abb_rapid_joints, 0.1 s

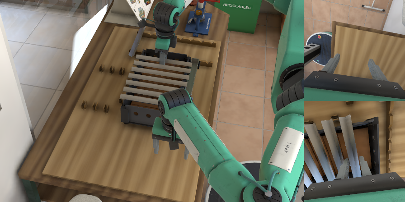R joints 96 27 -98 103 -87 84 -109, 551 -62 123, 1 -1 -100, 8 -100 1, 29. L joints 122 81 -122 132 -86 87 -36, 402 374 142, -1 0 -100, 100 8 -1, 80. Torso joints 639. Base. Camera 252 1129 1121, 19 -68 -71, -96 -29 2
T_ROB_R: MoveAbsJ [95.7,26.9,-97.9,103.0,-86.8,83.9,-109.0], vmax, fine, tool0;
T_ROB_R: g_MoveTo 29.2;
T_ROB_L: MoveAbsJ [121.7,80.5,-121.7,131.8,-86.4,86.6,-35.5], vmax, fine, tool0;
T_ROB_L: g_MoveTo 79.7;
Set_torso [639.2];
Set_base [0.0,0.0,0.0];

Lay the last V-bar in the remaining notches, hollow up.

T_ROB_R: MoveAbsJ [96.6,27.0,-97.2,102.9,-85.8,84.9,-108.7], vmax, fine, tool0;
T_ROB_R: g_MoveTo 28.7;
T_ROB_L: MoveAbsJ [121.7,80.5,-121.6,131.9,-86.5,86.6,-35.5], vmax, fine, tool0;
Set_base [0.0,0.1,0.0];
